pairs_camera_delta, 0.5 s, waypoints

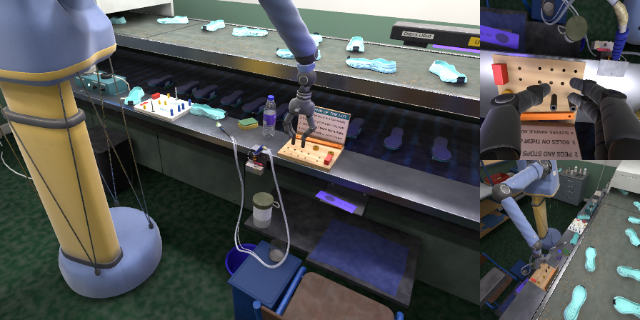R 260 -115 1446, -4 83 56, -87 -31 40, 33, tips 0 -29 176, 15 27 178, -15 27 178. Base. Camera 1562, 1 -83 -55

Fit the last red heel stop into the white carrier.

position x=+115 y=+51 z=-48 rotation rx=-0.3 ry=+1.7 rz=-0.3 thumb thumb_x=+0 thumb_y=+0 thumb_z=+0 index index_x=+0 index_y=+0 index_z=+0 middle middle_x=+0 middle_y=+0 middle_z=+0
